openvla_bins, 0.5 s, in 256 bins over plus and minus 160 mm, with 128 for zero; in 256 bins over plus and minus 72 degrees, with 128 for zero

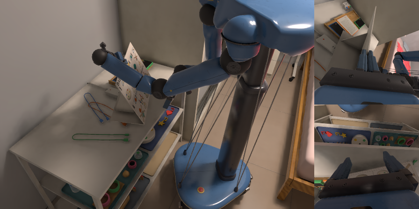R 60 -22 1466, -29 67 68, -20 65 -73, 94. L -180 -232 1364, 38 -5 92, 86 -36 -37, 7. Base. Camera 1054, -1 -75 -67

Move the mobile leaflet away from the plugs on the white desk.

128 128 128 128 128 128 255 78 177 74 128 109 111 1 128 128 128
